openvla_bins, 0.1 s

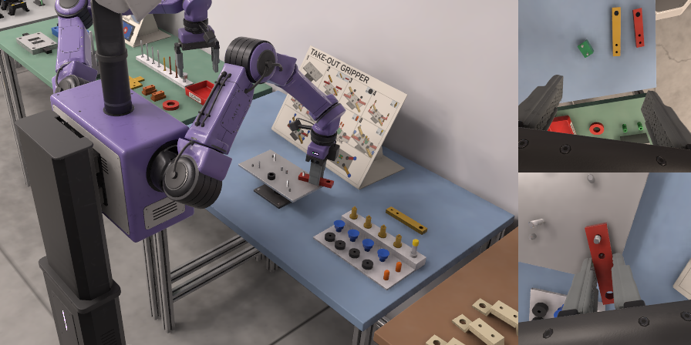R 157 13 1776, -8 81 59, 42 -51 76, 21. L -178 -301 1882, -1 83 56, -95 17 -28, 94. Base. Camera 1938, 1 -83 -56

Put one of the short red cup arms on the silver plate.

128 128 128 128 128 128 109 128 128 128 128 128 128 255 128 128 128
